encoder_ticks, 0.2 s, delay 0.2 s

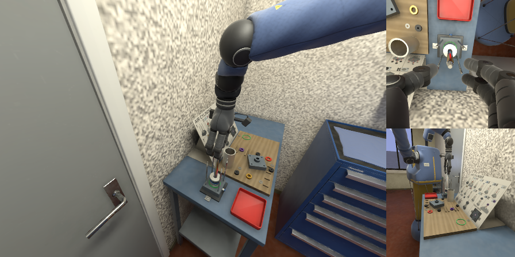R joints 131 23 -108 125 -66 30 33, 557 -3 257, -1 1 -100, -94 35 1, 43, tips 0 -33 177, 15 32 178, -15 32 178. Torso joints 634. Base. Camera 143 14 619, 81 17 -55, 20 -98 0
3543,2307,816,3471,1295,2393,2428,43,0,-33,177,15,32,178,-15,32,178,634,0,0,2048

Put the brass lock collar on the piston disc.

3543,2307,816,3471,1295,2393,2428,117,0,-76,180,15,76,181,-15,74,181,634,0,0,2048
